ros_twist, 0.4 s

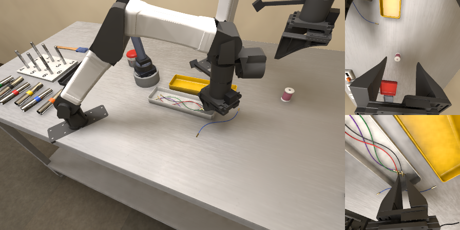R 280 83 23, -1 0 -100, -8 100 1, 13. L 328 304 167, 0 -2 -100, -48 88 -2, 75. Camera 619 -213 478, -61 30 -74, 52 85 -9

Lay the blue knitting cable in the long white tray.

right_twist: {linear: {x: 0.007, y: 0.004, z: 0.055}, angular: {x: 0.06, y: -0.04, z: -0.03}}
right_gripper: {position: 0.022}
left_twist: {linear: {x: 0.000, y: 0.000, z: 0.000}, angular: {x: 0.00, y: 0.00, z: 0.00}}
left_gripper: {position: 0.075}
